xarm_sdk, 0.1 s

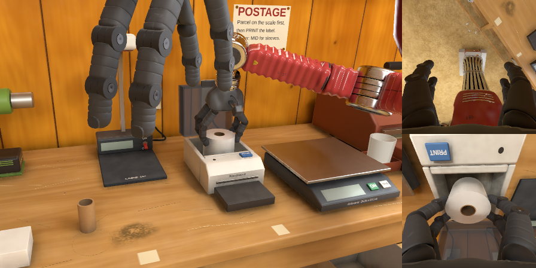R 603 -485 899, 16 -16 -97, 71 71 0, 70, tips 19 -45 147, 18 41 147, -18 41 147, -18 -43 147. L 429 70 1166, 0 0 -100, 0 -100 0, 126, tips 18 74 147, 18 -74 147, -18 -74 147, -18 74 147. Camera 282 330 1243, 39 -85 -36, -90 -43 3
right.set_servo_cartesian([603.3, -485.2, 898.8, -179.9, 12.9, 135.1])
right.set_gripper_position(472)
right.move_thumb(18.7, -44.6, 146.7)
right.move_index(18.4, 41.5, 146.7)
right.move_middle(-18.4, 40.9, 146.8)
right.move_ring(-18.4, -43.5, 146.8)
left.set_servo_cartesian([428.6, 69.7, 1165.5, -180.0, 0.1, 0.0])
left.set_gripper_position(850)
left.move_thumb(18.4, 74.0, 146.6)
left.move_index(18.4, -74.1, 146.5)
left.move_middle(-18.4, -74.1, 146.5)
left.move_ring(-18.4, 74.1, 146.5)

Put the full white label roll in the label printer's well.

right.set_servo_cartesian([602.3, -484.6, 882.2, -180.0, 12.9, 135.1])
right.set_gripper_position(371)
right.move_thumb(18.4, -36.6, 146.0)
right.move_index(18.4, 24.6, 144.7)
right.move_middle(-18.4, 25.4, 144.8)
right.move_ring(-18.4, -24.9, 144.7)
left.set_servo_cartesian([428.3, 70.1, 1165.7, -180.0, 0.0, 0.0])
